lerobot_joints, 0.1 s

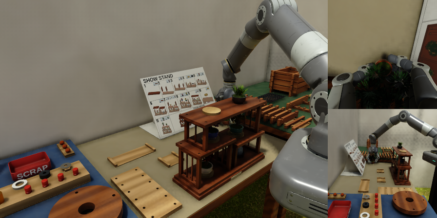R joints 45 55 2 74 -17 59 -46, 539 -465 29, 0 1 -100, 98 -22 0, 42, tips 0 -33 174, 30 22 175, 0 33 178, -30 21 175. Torso joints 714. Base. Camera 61 625 524, 60 -72 -35, -78 -63 -3
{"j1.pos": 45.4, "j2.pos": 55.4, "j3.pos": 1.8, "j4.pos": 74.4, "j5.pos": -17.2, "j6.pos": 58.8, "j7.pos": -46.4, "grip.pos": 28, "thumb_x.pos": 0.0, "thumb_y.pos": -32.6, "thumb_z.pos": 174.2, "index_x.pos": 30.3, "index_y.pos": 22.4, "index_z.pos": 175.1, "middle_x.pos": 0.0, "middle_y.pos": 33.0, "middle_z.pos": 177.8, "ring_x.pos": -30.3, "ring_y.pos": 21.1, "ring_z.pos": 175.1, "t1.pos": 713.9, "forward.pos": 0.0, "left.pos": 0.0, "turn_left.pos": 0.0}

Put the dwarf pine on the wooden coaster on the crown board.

{"j1.pos": 45.4, "j2.pos": 55.2, "j3.pos": 1.8, "j4.pos": 74.4, "j5.pos": -17.2, "j6.pos": 58.9, "j7.pos": -46.5, "grip.pos": 18, "thumb_x.pos": 0.0, "thumb_y.pos": -13.6, "thumb_z.pos": 168.8, "index_x.pos": 30.3, "index_y.pos": 16.9, "index_z.pos": 174.9, "middle_x.pos": 0.0, "middle_y.pos": 10.9, "middle_z.pos": 172.8, "ring_x.pos": -30.3, "ring_y.pos": 16.7, "ring_z.pos": 174.9, "t1.pos": 713.9, "forward.pos": -0.1, "left.pos": 0.0, "turn_left.pos": 0.0}
